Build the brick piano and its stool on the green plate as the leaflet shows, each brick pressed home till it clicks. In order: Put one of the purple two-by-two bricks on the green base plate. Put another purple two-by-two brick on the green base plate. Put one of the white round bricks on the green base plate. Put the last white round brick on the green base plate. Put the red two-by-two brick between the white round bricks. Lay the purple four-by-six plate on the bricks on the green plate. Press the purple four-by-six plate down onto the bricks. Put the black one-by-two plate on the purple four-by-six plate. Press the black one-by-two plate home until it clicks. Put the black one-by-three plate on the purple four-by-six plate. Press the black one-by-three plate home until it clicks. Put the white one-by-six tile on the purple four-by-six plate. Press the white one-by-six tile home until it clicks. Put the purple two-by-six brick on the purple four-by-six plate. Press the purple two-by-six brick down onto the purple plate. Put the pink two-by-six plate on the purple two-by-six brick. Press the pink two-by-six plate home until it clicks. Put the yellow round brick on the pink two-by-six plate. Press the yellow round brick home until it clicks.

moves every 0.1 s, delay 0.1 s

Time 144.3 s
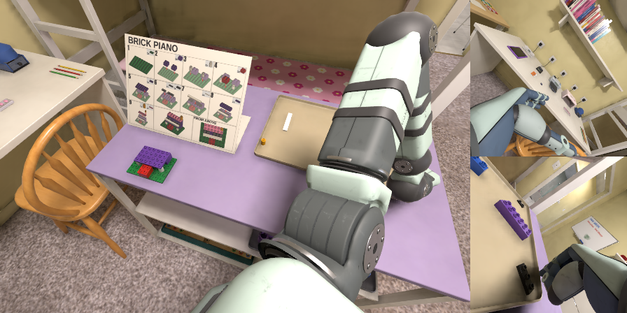C553 R626632327536593507580466550000t518537568i514540605m505536562r492534555e563538335 L373579260484492598594469512081t513510603i518411604m503411605r489410602e403523184 E453553

hold
hold
hold
R499500498
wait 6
R502502500
R504505500
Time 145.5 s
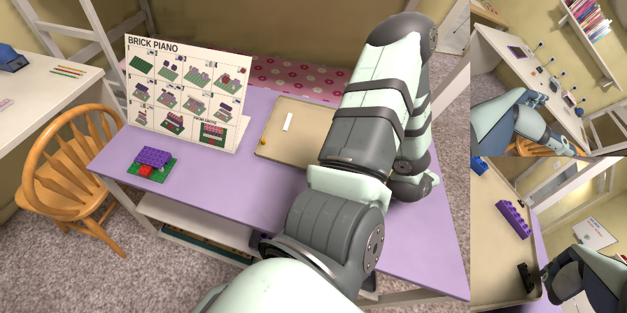C553 R626633327536593507580466550000t518537568i514540605m505536562r492534555e563538335 L373579260484492598594469512081t513510603i518411604m503411605r489410602e403523184 E453553

R503508500
R501509500
R500509499
R500506499
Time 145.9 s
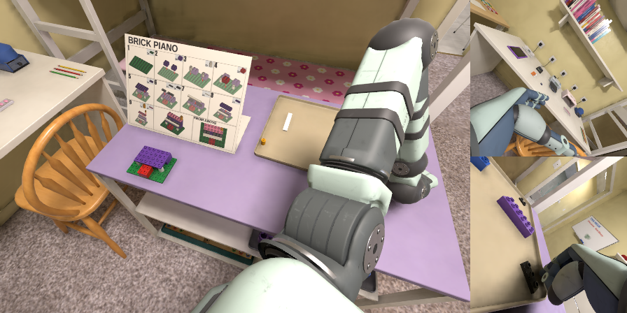C553 R627636327535593507580466550000t518537568i514540605m505536562r492534555e565540335 L373579260484492598594469512081t513510603i518411604m503411605r489410602e403523184 E453553

R500504499
hold
R498500501
R495499502
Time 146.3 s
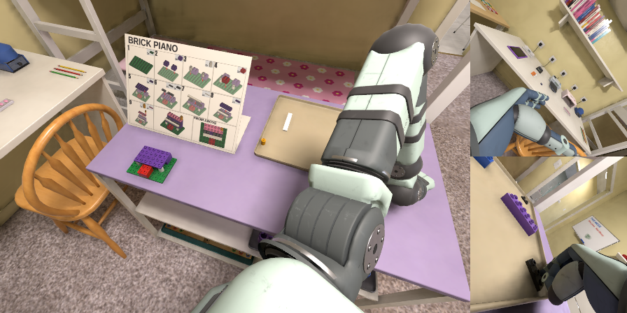C553 R627638327536593507580466550000t518537568i514540605m505536562r492534555e566541335 L373579260484492598594469512081t513510603i518411604m503411605r489410602e403523184 E453553

R493499502
R493499502
R493499502e494500503
R493499502e492501505
